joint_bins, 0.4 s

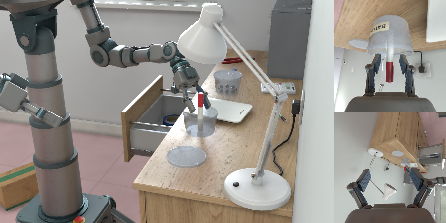R joints -31 36 46 123 87 -79 117, 318 -427 458, 57 48 -67, -76 62 -20, 96. L joints 10 6 -14 96 32 -60 149, 535 74 308, 56 -50 -66, 67 74 0, 49. Torso joints 476. Camera 833 -1141 848, -29 86 -41, 95 31 -2

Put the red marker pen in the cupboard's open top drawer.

128 128 128 128 128 128 128 255 130 127 127 123 128 129 127 121 128
